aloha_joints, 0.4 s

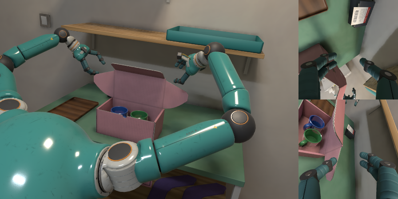R joints 138 83 -68 86 123 -64 11, 624 -163 313, 46 68 -57, 66 17 73, 56, tips 0 -37 146, 12 36 147, -12 36 147. L joints 129 92 -68 84 -56 68 14, 634 276 245, 48 -59 -65, 81 1 59, 56, tips 0 37 146, 12 -36 147, -12 -36 147. Torso joints 277. Base. Camera -338 -497 595, 83 40 -38, 46 -88 9
[2.254, 1.612, -1.179, 1.468, -0.976, 1.189, 0.240, 0.44, 0.000, 0.037, 0.146, 0.012, -0.036, 0.147, -0.012, -0.036, 0.147, 2.411, 1.450, -1.184, 1.502, 2.149, -1.124, 0.187, 0.44, 0.000, -0.037, 0.146, 0.012, 0.036, 0.147, -0.012, 0.036, 0.147, 0.277, 0.000, 0.000, 0.000]

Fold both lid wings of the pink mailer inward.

[2.280, 1.602, -1.236, 1.492, -0.962, 1.143, 0.247, 0.44, 0.000, 0.037, 0.146, 0.012, -0.036, 0.147, -0.012, -0.036, 0.147, 2.330, 1.184, -1.181, 0.947, 2.238, -1.384, -0.134, 0.44, 0.000, -0.037, 0.145, 0.012, 0.036, 0.147, -0.012, 0.036, 0.147, 0.278, 0.000, 0.000, 0.000]
